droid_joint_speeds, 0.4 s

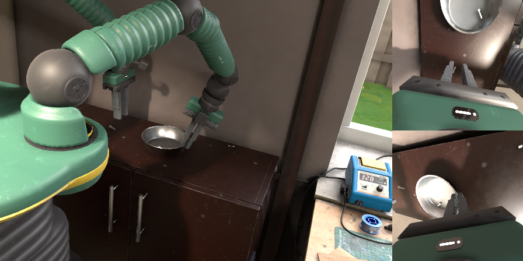R joints 17 66 6 69 14 56 -39, 566 -240 30, -9 33 -94, 24 -91 -35, 7. L joints -2 58 31 83 -33 46 -48, 544 -9 71, 2 -6 -100, -100 0 -2, 24. Torso joints 674. Base. Camera -467 -678 651, 83 33 -45, 42 -90 11

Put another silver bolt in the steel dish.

[0.00, 0.00, 0.00, 0.00, 0.00, 0.00, 0.00, 0.95, 0.13, 0.03, 0.03, -0.03, -0.11, 0.13, -0.47, 0.78, 0.000, 0.000, 0.000, 0.000]
